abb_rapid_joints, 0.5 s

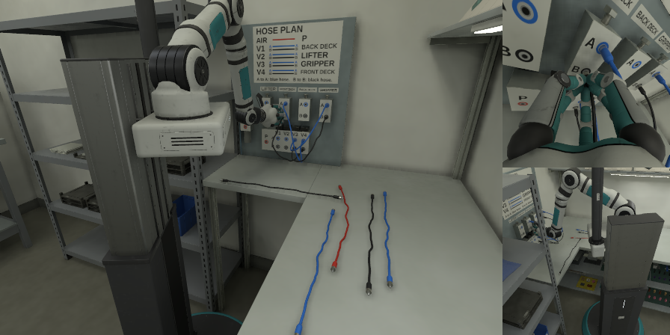R joints -71 54 109 26 -65 107, 382 623 263, 67 72 -16, 62 -67 -41, 10, tips 0 -13 147, 12 -4 147, 7 10 146, -8 10 146, -12 -4 147. Torso joints 895. Base. Camera 224 -713 530, 1 93 -37, 100 -1 -2
MoveAbsJ [-70.8,54.1,108.5,25.9,-65.1,107.0], vmax, fine, tool0;
g_MoveTo 9.6;
Set_thumb [0.0,-13.1,146.7];
Set_index [12.3,-4.1,146.8];
Set_middle [7.4,10.0,146.3];
Set_ring [-8.3,9.8,146.2];
Set_little [-12.1,-4.1,147.0];
Set_torso [895.3];
Set_base [0.0,0.0,0.0];

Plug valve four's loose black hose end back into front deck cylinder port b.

MoveAbsJ [-70.4,54.9,105.7,25.2,-63.6,106.3], vmax, fine, tool0;
g_MoveTo 0.0;
Set_thumb [0.0,-13.1,146.1];
Set_index [12.3,-3.7,147.1];
Set_middle [-6.3,3.7,138.7];
Set_ring [5.9,7.8,142.2];
Set_little [-11.8,-3.7,146.9];
Set_base [0.0,-0.1,0.0];
